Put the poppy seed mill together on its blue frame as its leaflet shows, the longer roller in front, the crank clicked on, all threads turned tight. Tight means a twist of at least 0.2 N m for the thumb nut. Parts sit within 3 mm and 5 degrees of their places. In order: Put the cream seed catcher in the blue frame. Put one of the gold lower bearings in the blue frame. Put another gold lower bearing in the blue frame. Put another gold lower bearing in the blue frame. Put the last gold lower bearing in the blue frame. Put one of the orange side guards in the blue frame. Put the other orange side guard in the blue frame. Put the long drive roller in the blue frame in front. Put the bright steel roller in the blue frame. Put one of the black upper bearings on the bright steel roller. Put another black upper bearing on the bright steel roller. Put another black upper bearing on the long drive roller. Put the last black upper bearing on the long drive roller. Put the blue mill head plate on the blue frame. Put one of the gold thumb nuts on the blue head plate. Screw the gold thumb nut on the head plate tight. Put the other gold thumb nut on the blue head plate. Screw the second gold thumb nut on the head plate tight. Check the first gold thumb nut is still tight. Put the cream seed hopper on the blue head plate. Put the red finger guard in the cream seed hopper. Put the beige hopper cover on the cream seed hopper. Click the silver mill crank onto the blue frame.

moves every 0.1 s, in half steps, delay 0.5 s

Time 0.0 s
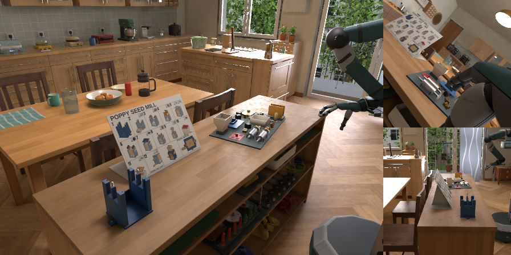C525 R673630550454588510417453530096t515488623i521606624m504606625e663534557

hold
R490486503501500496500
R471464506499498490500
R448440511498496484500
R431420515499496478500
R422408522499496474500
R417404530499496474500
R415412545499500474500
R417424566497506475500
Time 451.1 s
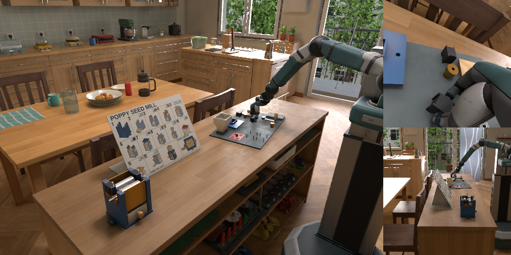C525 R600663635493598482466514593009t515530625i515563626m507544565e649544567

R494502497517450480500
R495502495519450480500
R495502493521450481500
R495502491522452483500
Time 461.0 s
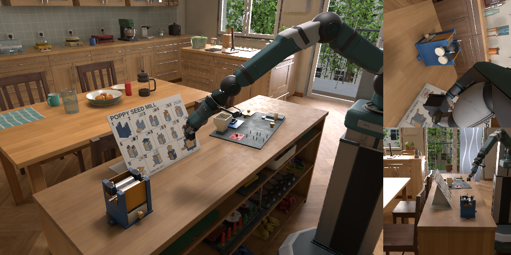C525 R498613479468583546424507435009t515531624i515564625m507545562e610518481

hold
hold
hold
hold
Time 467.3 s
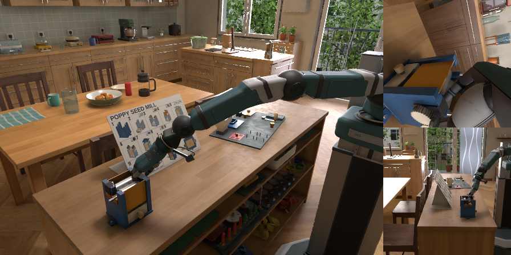C525 R458635440464585539427501432019t515523624i515570625m506543571e578558452

R500476500
hold
hold
hold
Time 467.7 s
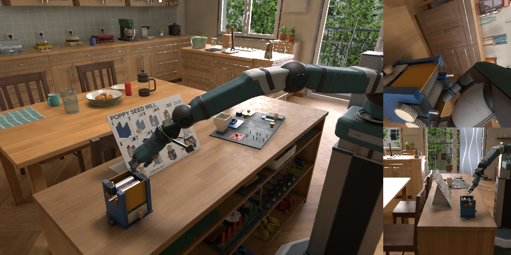C525 R458624440464585539427500432018t515523624i515570625m506543573e579550453

R503478508498504500500t500498500i500502500
R509458523494510499500
R522462559486522500500
R536478595478534499500
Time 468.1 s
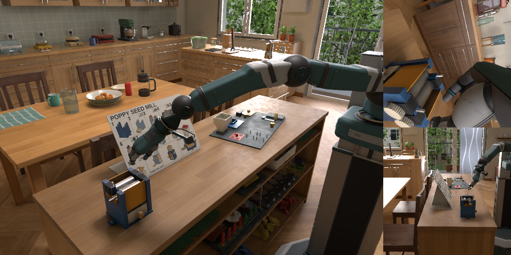C525 R458619440464585539427501432018t515523624i515570625m506543574e580547453

R541488618472544500500
R544494625469546502500
R546498625469546502500
R548498627469548502500
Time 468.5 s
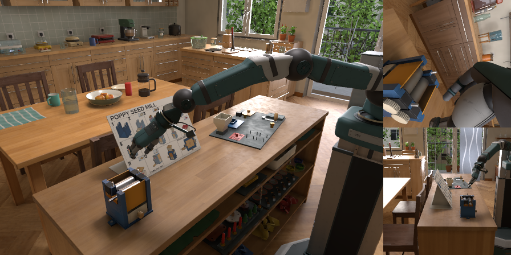C525 R459613444466586538423498436020t515522624i515572625m506543574e581542454

R548500629471548504500
R548500629471546506500
R548500629471548506500
R548498629471548508500
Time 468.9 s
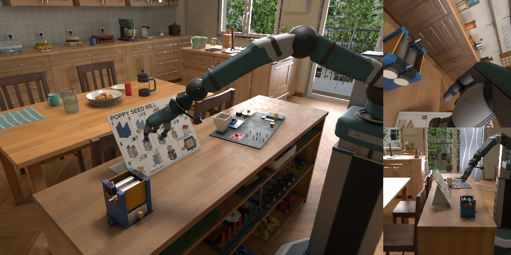C525 R469611469476593528407486466021t515522624i515572625m506543574e586527464

R550500630472548511500
R550500630472548511500
R550500630472548512500
R552500630474548513500
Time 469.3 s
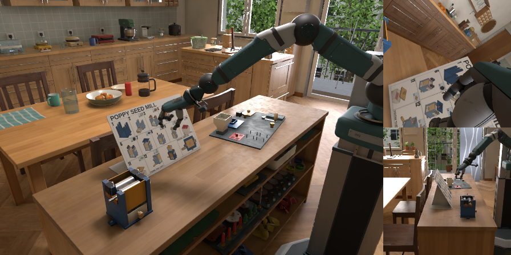C525 R480611495479597514403478506021t515522624i515572625m506543574e591519475

R552502628474546515500
R554502628474546517500
R554502628476546517500
R554502628475546519500
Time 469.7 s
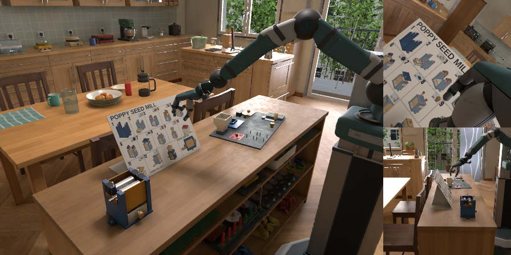C525 R490611522474597500414477545021t515522624i515572625m506543574e596515486

R554502626475546519500
R554502626477544521500
R554502626479544521500
R554502624479544523500
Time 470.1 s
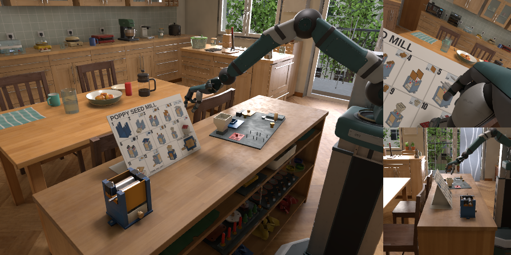C525 R501611549461592492439481577021t515522624i515572625m506543574e601516497

R551502616481540522500
R547504603483536520500
R536502579488528517500
R525500556492518511500
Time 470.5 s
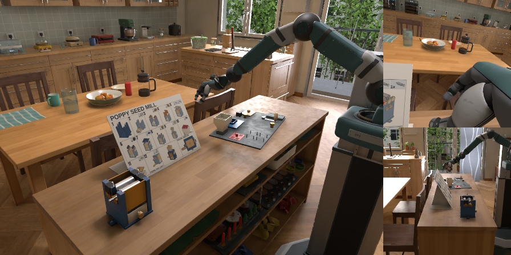C525 R511611576444583492471490595021t515522624i515572625m506543574e606519508

R516500530497510506500
hold
hold
R500500500500500500500
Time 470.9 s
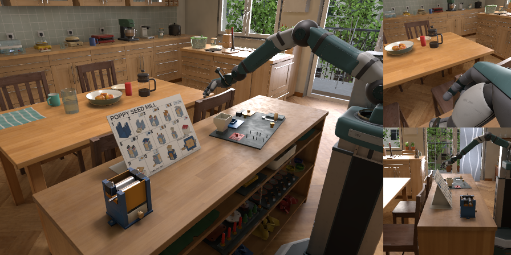C525 R521611600430572498500503600021t515522624i515572625m506543574e610525518

hold
B505500500
B510500500
R498500498 B510500500
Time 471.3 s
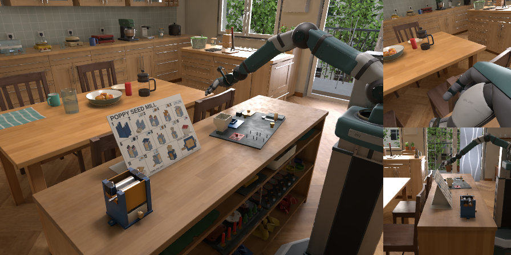C525 R523611606427569501506505600021t515522624i515572625m506543574e611528521

B505500496
B501500486
B499500471
R500500500 B500500456
R500500500 B500500444
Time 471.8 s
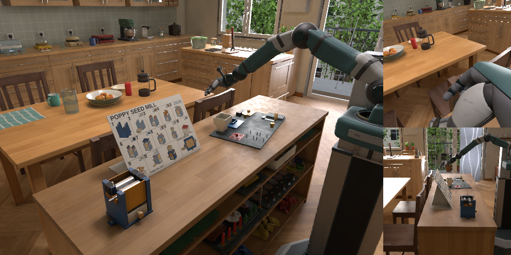C525 R522611604427569501506505600021t515522624i515572625m506543574e610528519

B500500436
R502498502 B500500431
R502498500 B500500431
R500500498500500500500 B500500436
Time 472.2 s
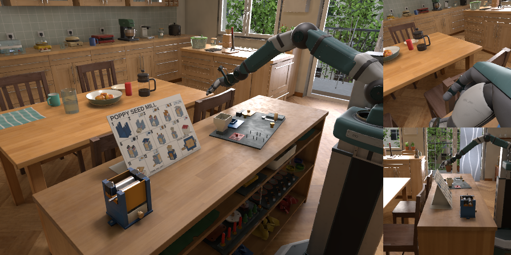C525 R527611610427569504511505599021t515522624i515572625m506543574e611528521

B500500444
B500500456
B500500470
R498500500 B500500487
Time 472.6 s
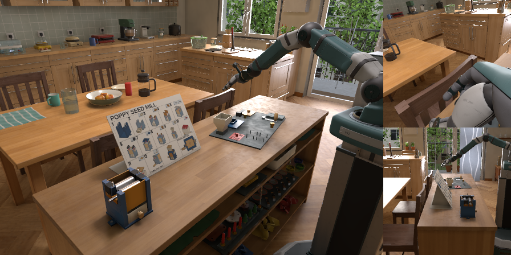C525 R556611635430569518529505595021t515522624i515572625m506543574e621528532

R496500497
hold
hold
hold
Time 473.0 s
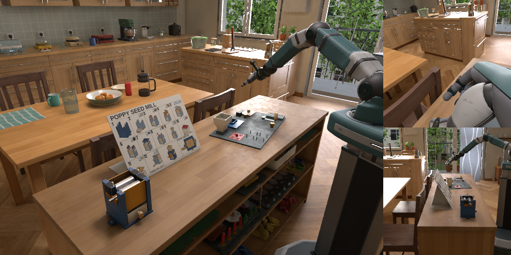C525 R586611652434569530545505589021t515522624i515572625m506543574e632528539

R500528500
R500560500
R500592500
R500614500
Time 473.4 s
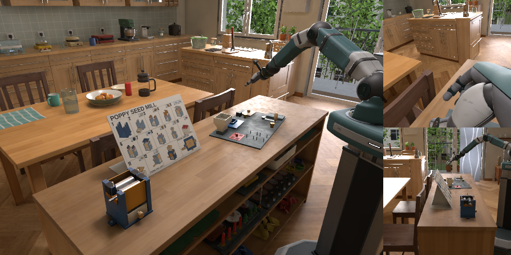C525 R589611653434569531547505588021t515522624i515572625m506543574e634528540

R500618500
R500610500
R502588500
R502562498
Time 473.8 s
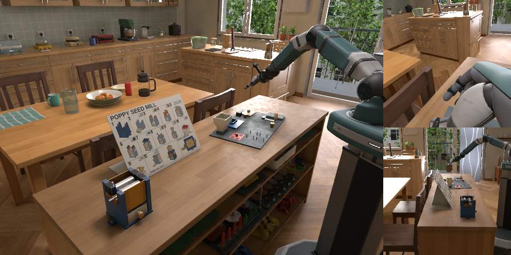C525 R589618653434569531547505588021t515522624i515572625m506543574e633532542

R502530498
R502508500
hold
hold
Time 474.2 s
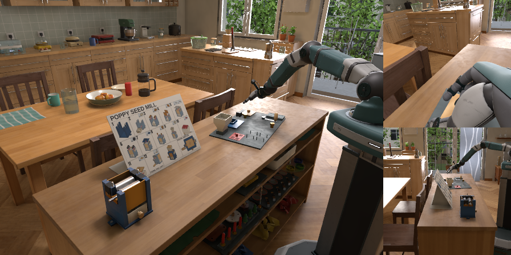C525 R589642653434569531547506588021t515522624i515572625m506543574e632550547

hold
hold
hold
hold
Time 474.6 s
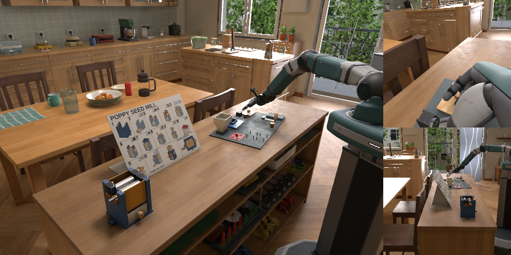C525 R589651653434569531547505588021t515522624i515572625m506543574e631557548

hold
R485516506500498500500
R470534512498496500500
R466538514498496500500
R470534512
R474526511500498502500
R481520508
R490510503
